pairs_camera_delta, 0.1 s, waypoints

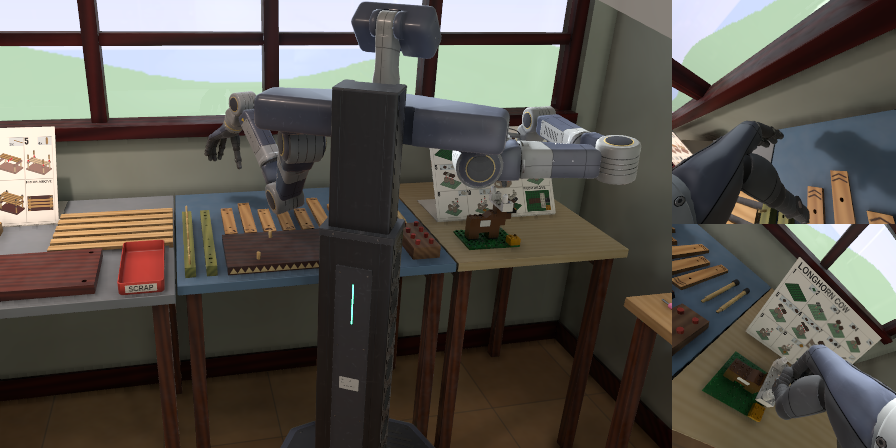R 488 -117 1864, -1 94 35, -20 -35 92, 0, tips 32 56 85, 17 55 127, 6 44 83, -11 42 79, -25 40 77. L -341 -200 2062, -3 92 39, 68 30 -66, 96, tips 15 12 123, 21 -106 124, 4 -106 125, -13 -107 122, -28 -104 102. Base. Camera 804, 3 -92 -39

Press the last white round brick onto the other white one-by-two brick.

R: position x=+0 y=+0 z=+0 thumb thumb_x=-8 thumb_y=-10 thumb_z=-3 index index_x=+0 index_y=-6 index_z=-2 middle middle_x=+0 middle_y=-1 middle_z=-9 ring ring_x=+0 ring_y=-1 ring_z=-13 little little_x=+3 little_y=-2 little_z=-17 | L: position x=-1 y=+0 z=+1 rotation rx=+0.0 ry=+0.0 rz=-0.1 | base forward=+0 left=-1 turn_left=+0.0
